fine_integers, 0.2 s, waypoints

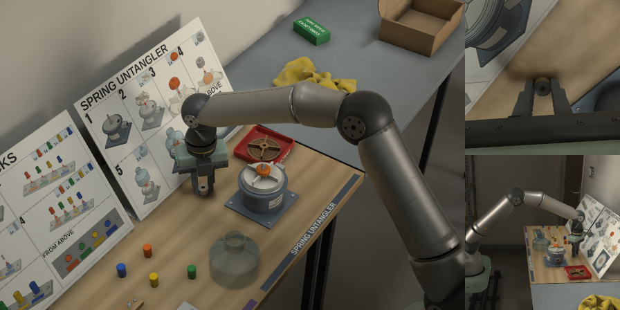R 640 -17 20, 0 -1 -100, -68 -73 0, 23. Camera -45 836 1125, 42 -60 -68, -82 -58 0
63980,-1678,2044,29206,-11451,34,2347

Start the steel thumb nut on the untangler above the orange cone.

63981,-1678,5744,29401,-10939,35,0
